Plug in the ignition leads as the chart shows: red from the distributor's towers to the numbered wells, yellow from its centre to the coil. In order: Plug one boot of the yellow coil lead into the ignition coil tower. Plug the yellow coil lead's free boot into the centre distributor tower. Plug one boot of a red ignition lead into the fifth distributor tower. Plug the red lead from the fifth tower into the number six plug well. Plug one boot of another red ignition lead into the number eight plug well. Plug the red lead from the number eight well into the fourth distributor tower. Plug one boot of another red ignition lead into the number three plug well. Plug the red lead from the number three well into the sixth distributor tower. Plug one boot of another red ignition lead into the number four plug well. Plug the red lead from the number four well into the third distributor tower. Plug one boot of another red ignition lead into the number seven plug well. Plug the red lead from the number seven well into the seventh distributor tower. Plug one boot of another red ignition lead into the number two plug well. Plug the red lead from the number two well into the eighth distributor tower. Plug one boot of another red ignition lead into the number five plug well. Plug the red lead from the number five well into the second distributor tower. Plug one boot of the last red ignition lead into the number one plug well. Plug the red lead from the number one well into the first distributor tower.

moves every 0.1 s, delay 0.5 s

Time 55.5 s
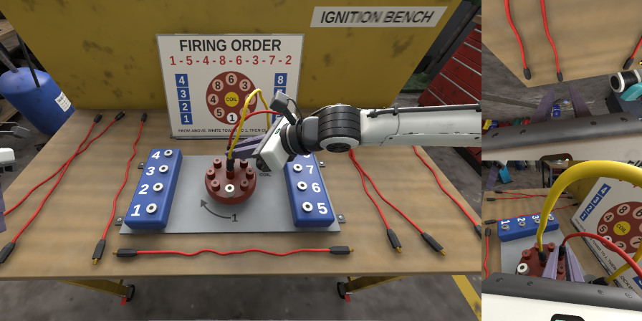C550 R495594336432562539549500587016e609533285 L368603287497576436600500496038e371526259 E500550

hold
hold
R501499498
R506496496
R513489494
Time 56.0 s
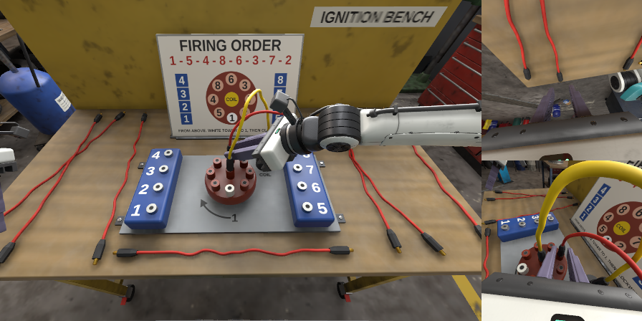C550 R495594336432562539549500587027e609533285 L368603287497576436600500496038e371526259 E500550

R521481489
R527475485500500499500
R532471486501498497500
R534472491501495494500
R533477500501491489500
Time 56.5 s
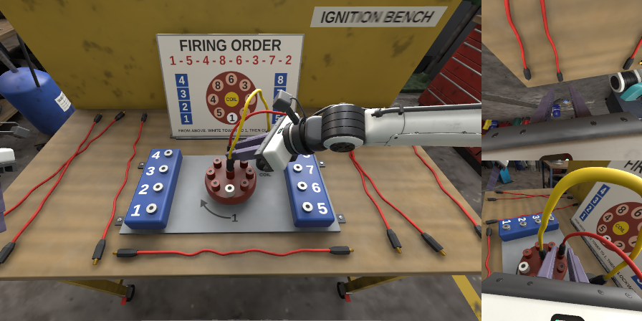C550 R498592335432562539549500587027e612531283 L368603287497576436600500496038e371526259 E500550

R533484509501486484500
R533490517502481480500
R534495522503479477500
R535496523503478476500
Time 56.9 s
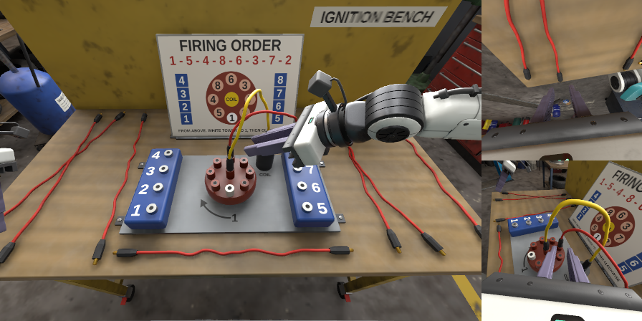C550 R511580329434565538547496588027e622523271 L368603287497576436600500496038e371526259 E500550

R535496523503478476500e478484519
R536496523503479475500e475482519
R536497524504479475500e473482519
R536498526504479475500
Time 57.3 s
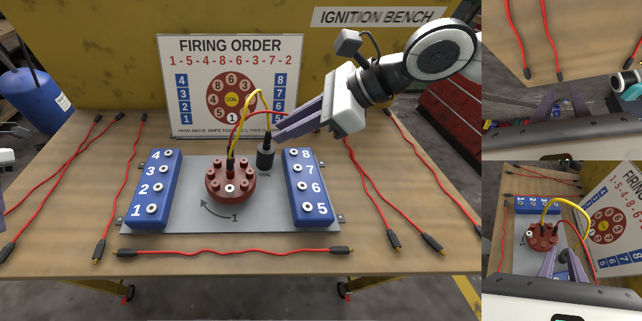C550 R524575334444578526525485596027e622519270 L368603287497576436600500496038e371526259 E500550

R535502529504480476506
R533509534503481477500
R531517539503483479511
R529525545503484481500
